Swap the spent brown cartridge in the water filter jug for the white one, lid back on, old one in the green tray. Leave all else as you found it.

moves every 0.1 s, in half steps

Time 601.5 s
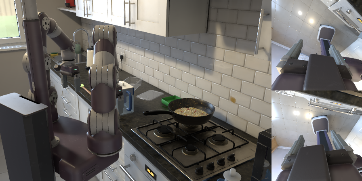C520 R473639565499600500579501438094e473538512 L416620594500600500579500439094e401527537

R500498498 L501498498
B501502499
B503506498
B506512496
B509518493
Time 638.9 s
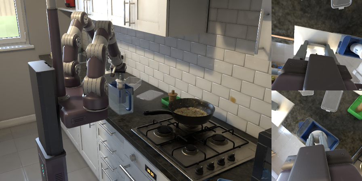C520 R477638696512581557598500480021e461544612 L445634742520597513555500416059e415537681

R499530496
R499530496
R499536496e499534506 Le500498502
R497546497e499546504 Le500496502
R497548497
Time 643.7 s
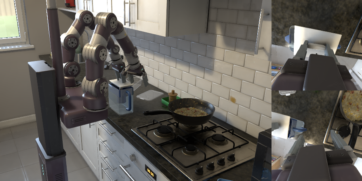C520 R507632648521593531583500444093e466532587 L477642694520597513553500415059e427534661

L500532498500502498500
L497526497
L497516497
L500504498
hold
hold
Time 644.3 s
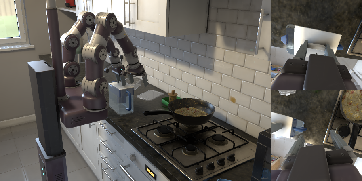C520 R507632648521593531583500443093e466532587 L477647693521597513553500415059e430536663

hold
hold
R500498502
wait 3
L500504498500500500535
hold
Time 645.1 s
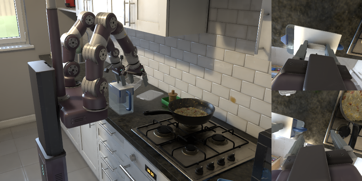C520 R507631648521593531583500443093e466532587 L477647693521597513553500415077e430536663

hold
hold
L495486497
L493464496
L486438491
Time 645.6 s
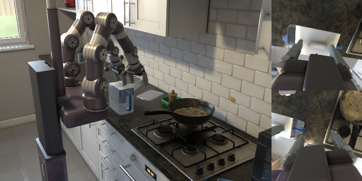C520 R507632649521593531583500444093e466532587 L476643693521597513552500415094e428535662

L474420484
L464414478
L454418472
Re500502500 L456430471e432474456
L464444478e447480465
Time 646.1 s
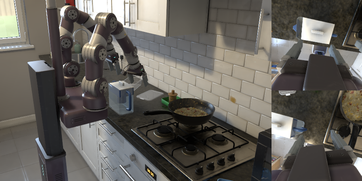C520 R507631648521593531583500444093e466532587 L467623687521597513552500415094e409527650

Re500502500 L476464485e466488479
L488484493
hold
hold
hold
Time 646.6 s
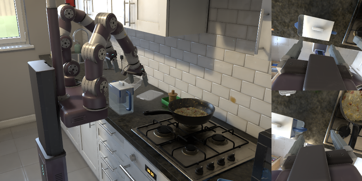C520 R507632648521593531583500443093e466532587 L465620686521597513552500415094e404526647

hold
hold
hold
hold
hold
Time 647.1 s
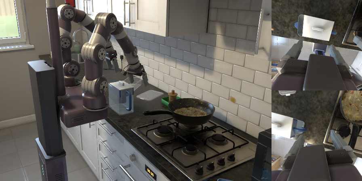C520 R507631648521593531583500443093e466532587 L465620686521597513552500415094e405526647

hold
hold
hold
hold
hold
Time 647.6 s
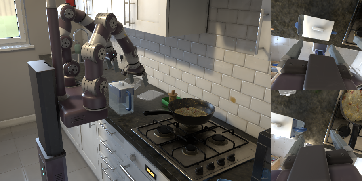C520 R507632648521593531583500443093e466532587 L465620686521597513552500415094e405526647

done
